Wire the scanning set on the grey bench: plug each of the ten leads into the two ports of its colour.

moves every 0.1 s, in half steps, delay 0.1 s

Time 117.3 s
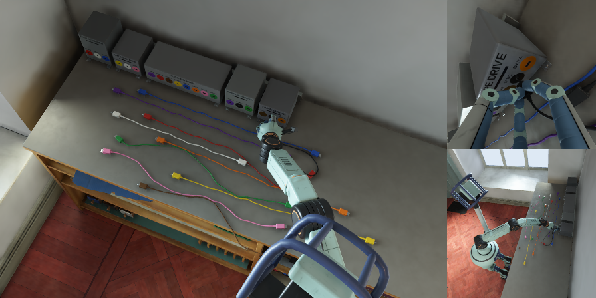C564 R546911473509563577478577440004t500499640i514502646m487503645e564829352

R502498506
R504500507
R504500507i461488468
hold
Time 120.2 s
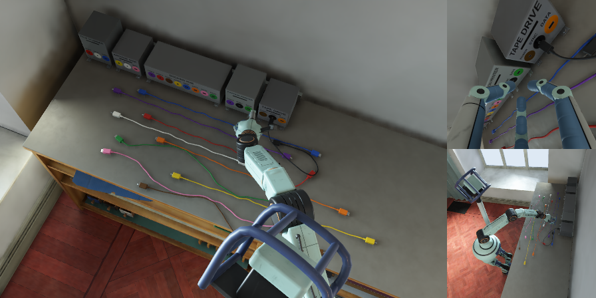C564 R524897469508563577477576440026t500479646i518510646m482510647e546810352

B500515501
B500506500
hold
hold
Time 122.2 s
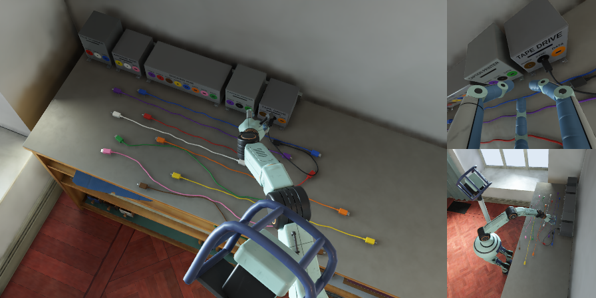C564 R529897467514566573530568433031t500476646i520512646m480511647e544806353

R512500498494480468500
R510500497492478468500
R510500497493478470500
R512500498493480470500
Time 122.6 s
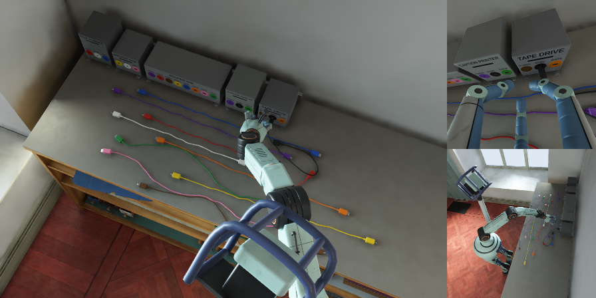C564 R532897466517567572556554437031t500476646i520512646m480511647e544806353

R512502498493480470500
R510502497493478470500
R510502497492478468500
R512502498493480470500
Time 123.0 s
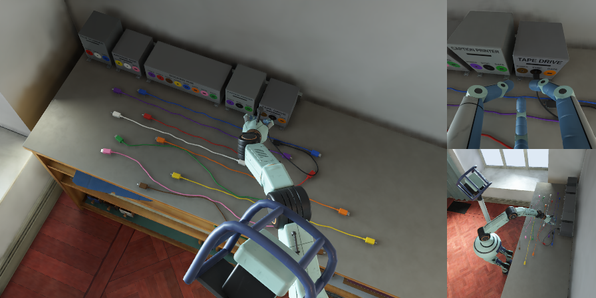C564 R534897466521566572576535445031t500476646i520512646m480511647e544806353

R512502498493480470500
R512502498493478470500
R510502497493478470500
R512504498494478468500
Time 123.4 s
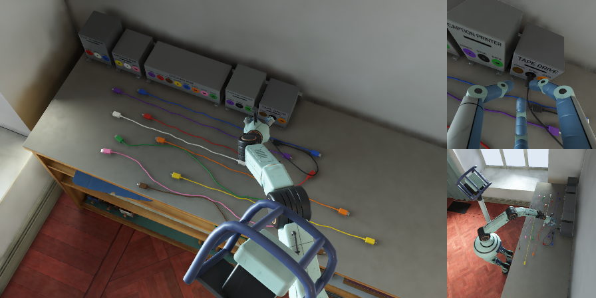C564 R537897466524565572589513457031t500476646i520512646m480511647e544806353

R510504500494480468500
R510504500493480470500
R510502500493478470500
R512504498493478470500
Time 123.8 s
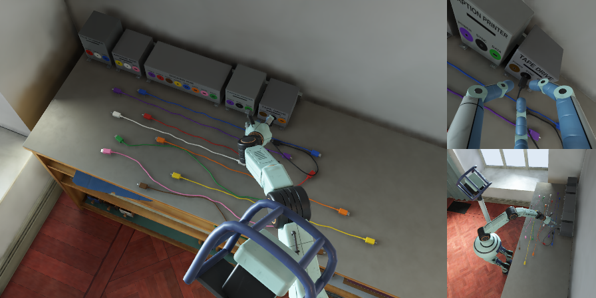C564 R539898465528563573596490472031t500476646i520512646m480511647e544807353

R511506501492478468500
R510508502493480470500
R512514505494482474500
R515520508495484478500
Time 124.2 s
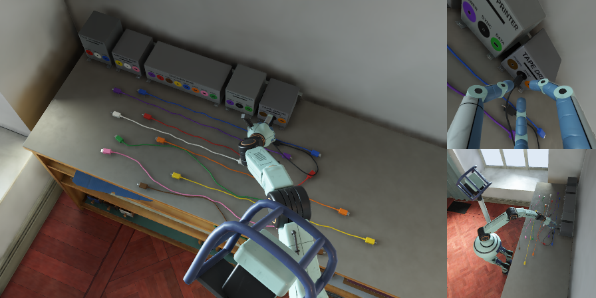C564 R542899466530560574594467489031t500476646i520512646m480511647e544808354

R512522511497490487500
R506518511
R502512506
hold
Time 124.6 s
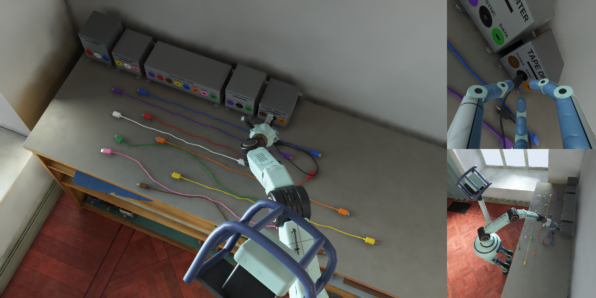C564 R544904468530559575591459495031t500476646i520512646m480511647e545812356

hold
hold
R505506509497496500500
R508512519496492501500
R509516521497492503500
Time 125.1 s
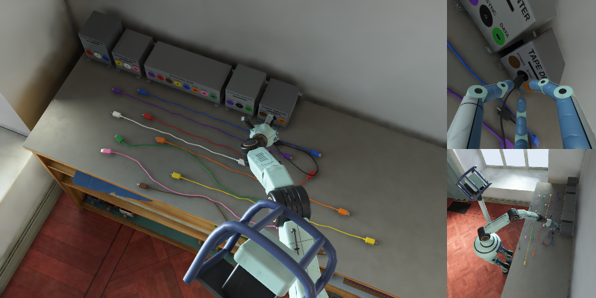C564 R544904468529560575591459496031t500476646i520512646m480511647e545813356

R508518519497492503500
R506518513
R506514511
R504512507
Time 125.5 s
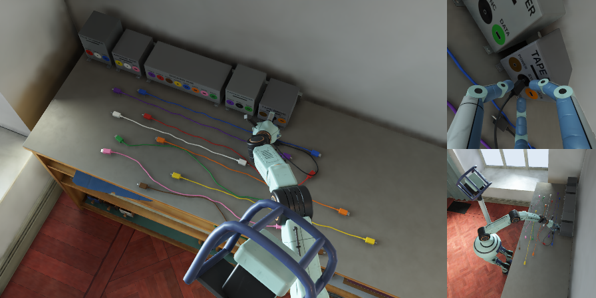C564 R546908472525562575592461502031t500476646i520512646m480511647e548817358

R502508506
hold
hold
Rt500505500i495497500m505497500
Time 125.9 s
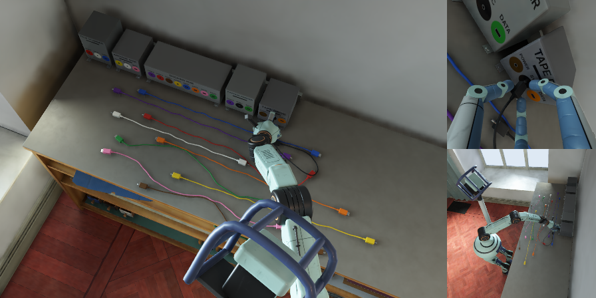C564 R546910474525562575592461502031t500476646i520512646m480511647e548820359

Ri496498499m503498499
Rt500511496i485492493m515492493
Rt500505500i496498500m504498500
Rt500498501m497501501
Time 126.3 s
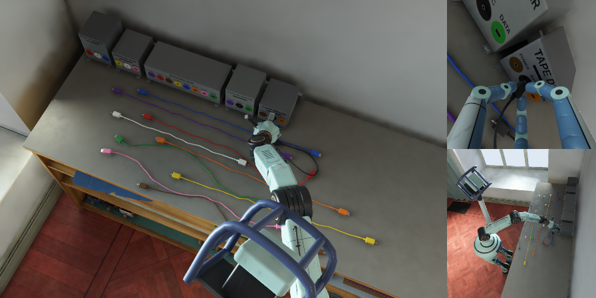C564 R546910474525562575592461502015t500483645i511507643m486509645e548819359

Ri502501503
Ri498499501
Rt500510496i491494495m511493495
Rt500521489i479487484m525486485
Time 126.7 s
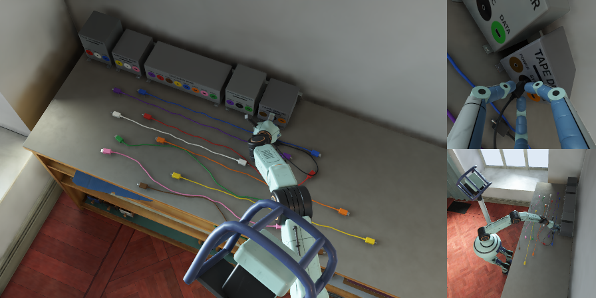C564 R546910474525562575592461502019t500481647i511507646m483510646e548819359

Rt500528483i471483474m533481474
Ri480488482m530479475
Rt500523486i486493489m528479477
Rt500517490i496499499m522483483
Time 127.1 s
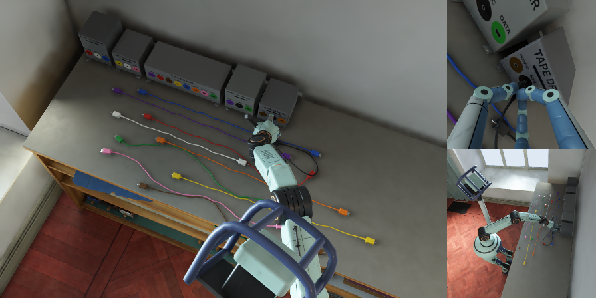C564 R546910474525562575592461502006t500486645i498499636m487509645e548819359

Ri498500501
Rt500518490i499500502m523482482
R500500503500502500500
R497498505498512501500
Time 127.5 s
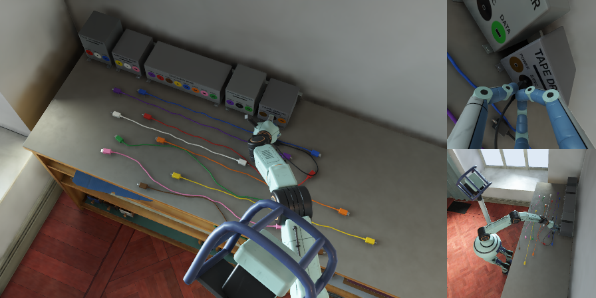C564 R546910473525562575592461502007t500485645i498499636m486509646e548819359

R494498508497520503500t500520488i498500501m524480480
R496502508497516500500t500522486i492497496m527478476
R500502510t500524484i488494491m530477473
R505504512t499525483i487493490m531476471
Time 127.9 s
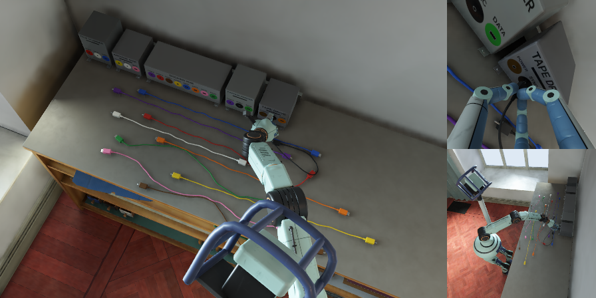C564 R546910474532563570592461493005t500486645i499500638m486509645e545823359

R506504513t499525484
R507504515t499525484i488493491
R508504516
R508504519t499525484i489494493m531476471
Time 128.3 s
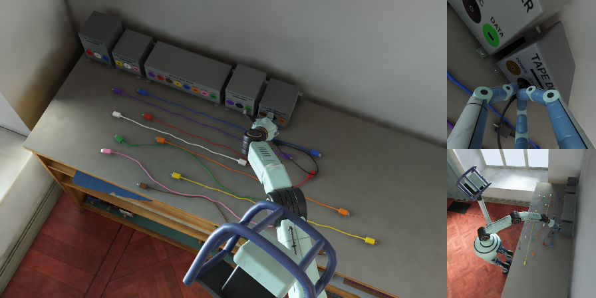C564 R546910476532563570592461493005t500486645i499500638m486509645e545825360

R508504519
R505502519i485490486m532481474
R505500519
R508500516
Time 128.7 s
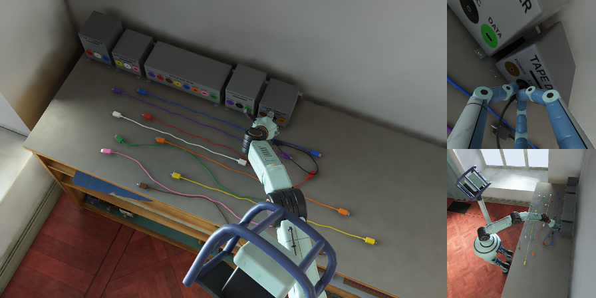C564 R546910476532564570592461493006t500486645i498500637m485509645e545827360

R510502515
R511504514
R510508515
R506508516
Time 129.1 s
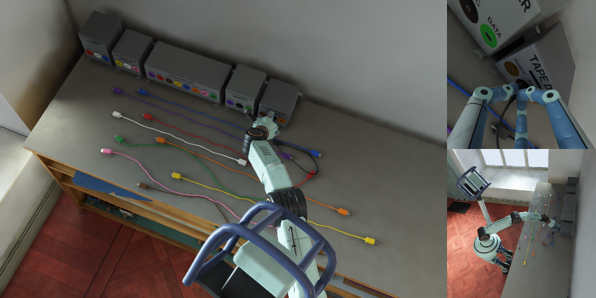C564 R547910476532564570592461493006t500486645i498500637m486509645e545826360

R504506517
hold
R506504516
hold
hold
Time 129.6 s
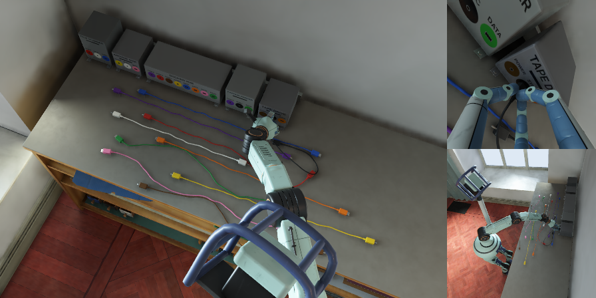C564 R546910476532564570592461493006t500486644i498500637m486509645e545827360

R504502507t500513493i493495494m518489489
R500500500t500499500i499500500m501500500
R500500500t500498500i502501500m498501500
R500498500t500498500i503502501m498501500
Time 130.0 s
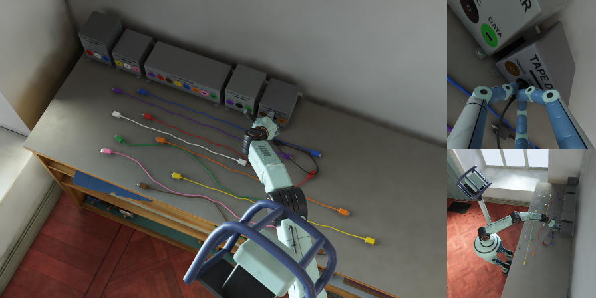C564 R546910476532563570592461493009t500484645i498500637m484510646e545825360

R500492497
R496482493
R493470482
R489460471i506503503m501499500
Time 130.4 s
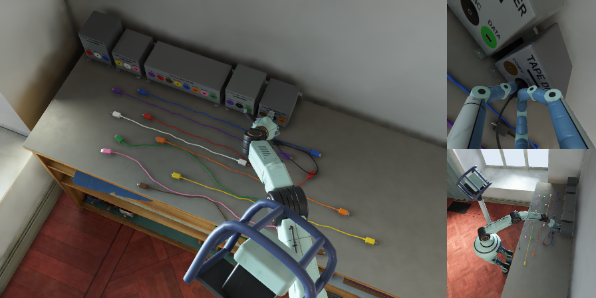C564 R546907475532563571592461493010t500483645i500501637m483511646e545823360

R482454460t500498501i511506506m500499500
R480454454t500497501i513507507m499500501
R485470460i511506506
R487486469t500498501i507504504
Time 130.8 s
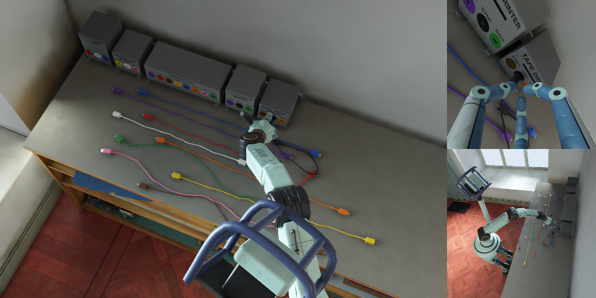C564 R542898466532563571592461493020t500481646i511507644m483510646e544810355

R494496484i505502502
hold
hold
hold
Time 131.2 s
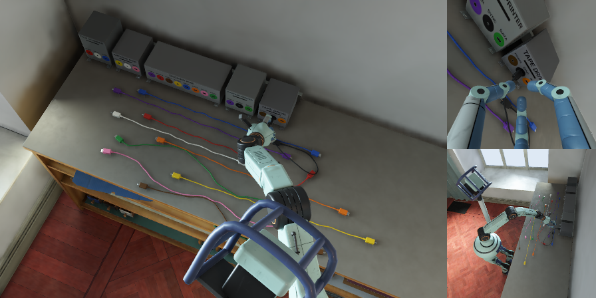C564 R541897463532563571592461493025t500479647i518510646m482511647e544805353

B500501500
B500506500
B500513500
R496502501 B500519500
B500524500
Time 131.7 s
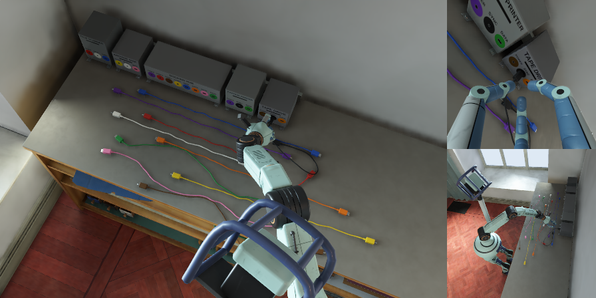C564 R539896464532563571592461493026t500479647i518510647m482511647e541806354

B500529500
B500532501
B500534501
B501535500
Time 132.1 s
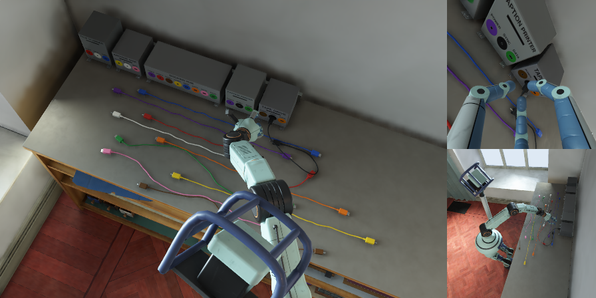C564 R528897468532563571592461493026t500479647i518510647m482511647e530806358

B501534500
B500532500
B500528501
B500523500
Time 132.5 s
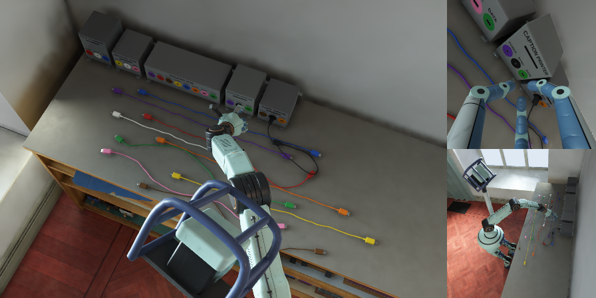C564 R514897474532563571592461493026t500479647i518510647m482511647e516806363

B500518500
B500511500
hold
hold
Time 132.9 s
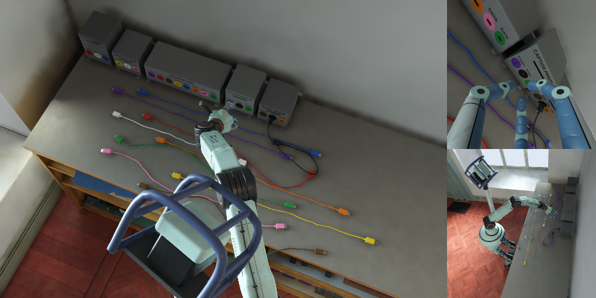C564 R506897477532563571592461493026t500479647i518510647m482511647e509806366

hold
hold
hold
hold
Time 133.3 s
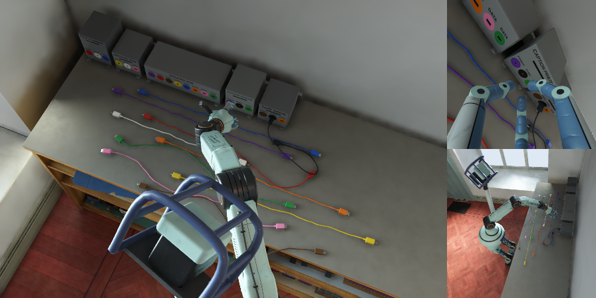C564 R506897477532563571592461493026t500479647i518510647m482511647e509806366

hold
R512500495t500496500i503502500m497502500
R524502491500498500500
R541502484500490500500m497501500
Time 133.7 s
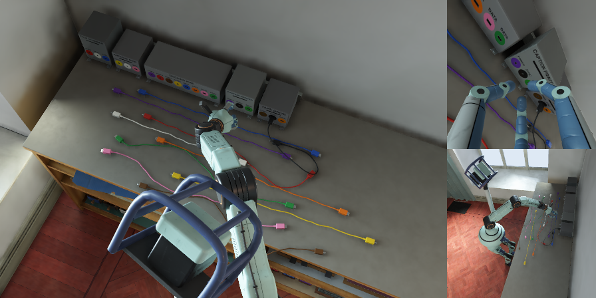C564 R507897476532563571592461493027t500478647i518511647m482511647e509805366

R552500481500480500500
R553502480499472498500
R546504480497468500500
R540504483497468500500
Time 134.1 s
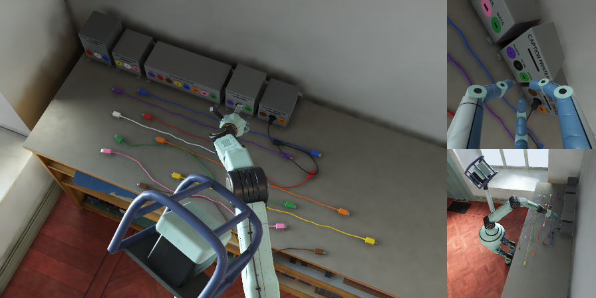C564 R516897473523563574592460505033t500475647i521512647m479512647e517799364

R534502485497472500500
R528502487499476498500
R527502488500478500500
R526500491500480500500
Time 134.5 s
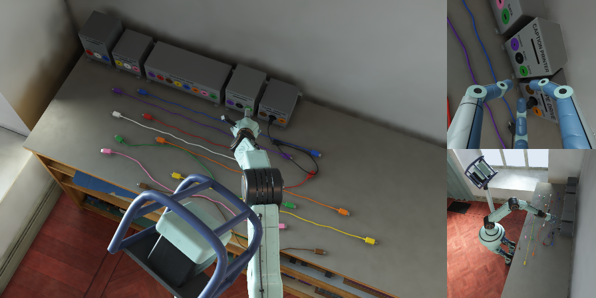C564 R523898470507564577588460525033t500475647i521512647m479512647e526794362

R525502492499482498500
R522502492499482498500
R524502491500480500500
R526500491500480500500
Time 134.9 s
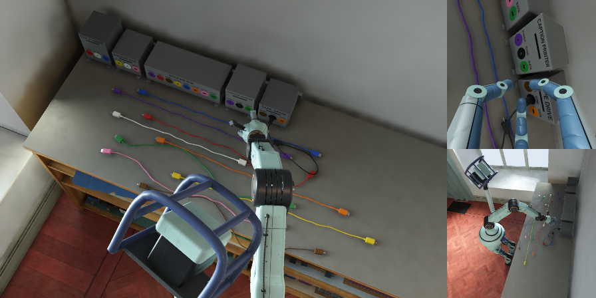C564 R528898468496564577584460537033t500475647i521512647m479512647e532793362

R526500491500480500500
R528500490500476500500
R532502489499474498500
R537504488499470498500
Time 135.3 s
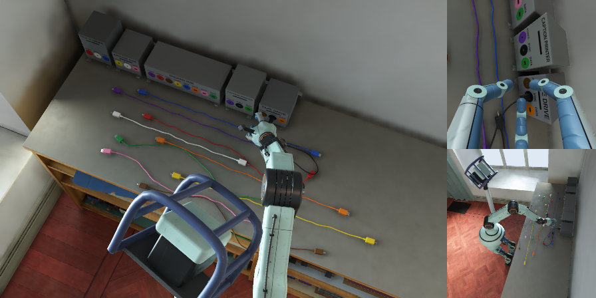C564 R534898466484564575577460550033t500475647i521512647m479512647e539793361

R540504485497466500500
R543504483497464500500
R544504482497462500500
R547504482499462498500
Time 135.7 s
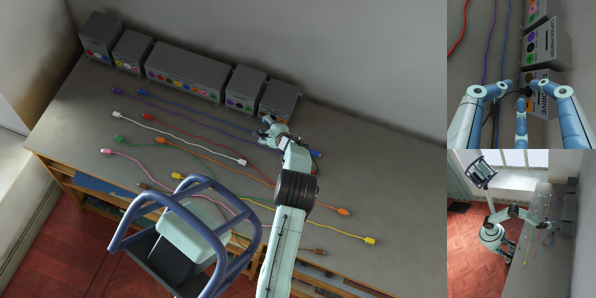C564 R542899462467565569563461567033t500475647i521512647m479512647e549795361

R547504482499462498500
R546504483497462500500
R544504484498464501500
R543506486500464500500
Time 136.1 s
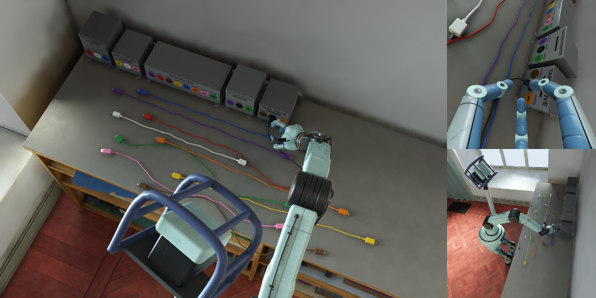C564 R551899458450566556541462583033t500475647i521512647m479512647e559802361

R543510486499462498500
R541518487499464498500
R535526489498464501500
R519538495498468501500
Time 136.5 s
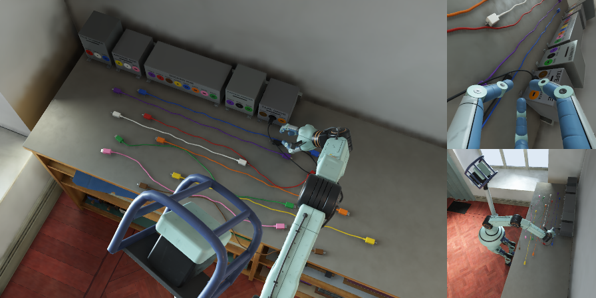C564 R560901454437567540517462591033t500475647i521512647m479512647e567814363

R500546500499476498500
R490540503500486500500
R488526505
R494512502
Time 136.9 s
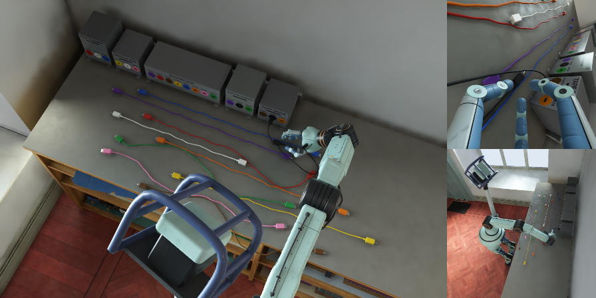C564 R562910454431567526500463593033t500475647i521512647m479512647e570831367

R498502501502500499500
hold
hold
R485502507
